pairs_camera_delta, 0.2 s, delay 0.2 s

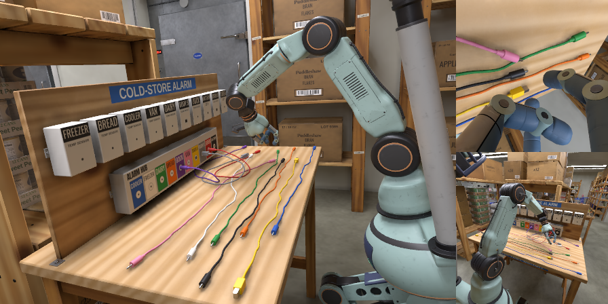R 162 -33 1198, 52 65 56, 56 -75 35, 33, tips 0 28 103, 19 11 147, -20 11 147. Base. Camera 371, -8 -96 -26

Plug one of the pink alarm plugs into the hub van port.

position x=-1 y=+8 z=+1 rotation rx=+0.0 ry=+0.1 rz=+0.1 grip=+1 thumb thumb_x=+0 thumb_y=+0 thumb_z=+0 index index_x=-1 index_y=+0 index_z=+0 middle middle_x=+0 middle_y=+0 middle_z=-1 | base forward=+0 left=+0 turn_left=+0.0
